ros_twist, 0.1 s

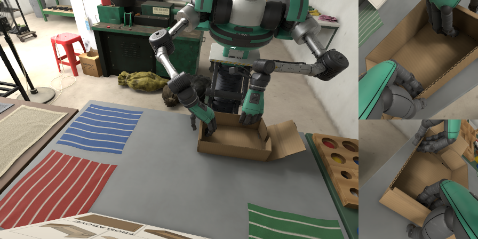R 572 -124 828, 1 -5 -100, -3 100 -5, 32, tips 15 23 124, 21 70 125, 4 70 125, -12 70 122, -27 72 109. L 496 35 844, -22 -1 -97, -97 8 22, 1, tips 14 -36 124, 19 -52 125, 5 -51 125, -12 -48 121, -28 -49 109. Base. Camera 1157 -123 1357, -75 -12 -65, -19 98 5

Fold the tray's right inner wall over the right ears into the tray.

right_twist: {linear: {x: 0.004, y: 0.000, z: 0.079}, angular: {x: 0.12, y: 0.04, z: 0.00}}
right_gripper: {position: 0.032}
right_thumb: {thumb_x: 0.000, thumb_y: 0.000, thumb_z: 0.000}
right_index: {index_x: 0.000, index_y: 0.000, index_z: 0.000}
right_middle: {middle_x: 0.000, middle_y: 0.000, middle_z: 0.000}
right_ring: {ring_x: 0.000, ring_y: 0.000, ring_z: 0.000}
right_little: {little_x: 0.000, little_y: 0.000, little_z: 0.000}
left_twist: {linear: {x: 0.000, y: 0.000, z: 0.000}, angular: {x: 0.00, y: 0.00, z: 0.00}}
left_gripper: {position: 0.003}
left_thumb: {thumb_x: 0.000, thumb_y: 0.017, thumb_z: -0.006}
left_index: {index_x: 0.000, index_y: 0.000, index_z: 0.000}
left_middle: {middle_x: 0.006, middle_y: -0.011, middle_z: -0.001}
left_ring: {ring_x: 0.000, ring_y: 0.000, ring_z: 0.000}
left_little: {little_x: 0.000, little_y: -0.011, little_z: 0.000}
cmd_vel: {linear: {x: 0.000, y: 0.000}, angular: {z: 0.00}}
